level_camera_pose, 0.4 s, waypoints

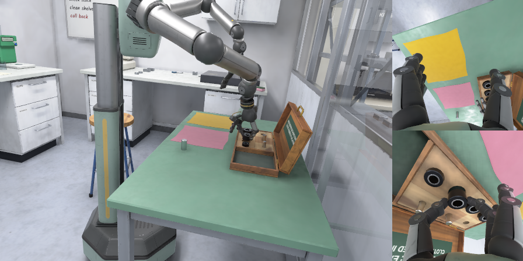R 272 406 1141, 17 97 18, -61 -4 79, 33, tips 0 -27 145, 23 82 144, 0 25 146, -23 81 144. L 249 260 1542, 0 100 0, 84 0 -54, 126, tips 0 76 145, 23 -74 147, 0 -74 147, -23 -74 147. Base. Camera 465, 3 33 94, 100 -8 0
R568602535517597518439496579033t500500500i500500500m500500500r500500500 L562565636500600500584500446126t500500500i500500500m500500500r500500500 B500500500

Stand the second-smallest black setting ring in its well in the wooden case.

R568604535517597518439495579018t500511496m500481494 L562565636501600500585499447126
